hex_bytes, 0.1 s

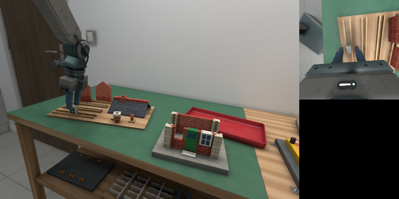R -297 250 614, -18 98 3, 20 0 98, 37. Camera 305, 2 33 94, 100 -5 0

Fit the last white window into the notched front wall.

7FD7FA81D800800800A91
